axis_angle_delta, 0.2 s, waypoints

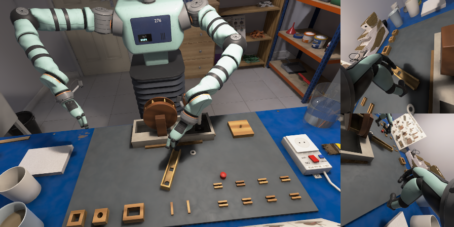R 500 -300 150, 0 0 -100, 82 57 0, 21, tips 13 16 91, 14 62 91, 5 37 62. L 597 57 98, -15 -8 -99, -73 68 6, 22, tips 13 -16 91, 13 -64 92, 5 -37 62. Base. Camera 1053 46 650, -75 0 -66, 7 100 -7

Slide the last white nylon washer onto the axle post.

right gripper: 2.1; thumb: 0.0 0.0 0.0; middle: 0.0 0.0 0.0
left position: -0.8 4.6 -3.6; rotation: 0.10 0.14 -0.98 11.2; gripper: 2.2; thumb: 0.0 0.0 0.0; index: 0.0 0.3 0.0; middle: 0.0 0.0 0.1
base: 0.0 0.0 0.0
